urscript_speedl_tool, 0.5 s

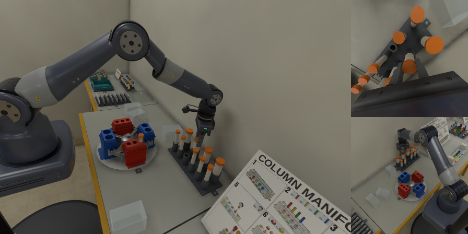R 170 453 598, 0 100 0, -1 0 100, 34. Base. Camera 1363, 7 50 86, 99 -15 0

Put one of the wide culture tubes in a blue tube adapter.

speedl(in_tool([-0.001, 0.000, -0.060, 0.00, 0.00, 0.00]), a=5)
rq_move(191)
set_base([0.000, 0.000, 0.000])
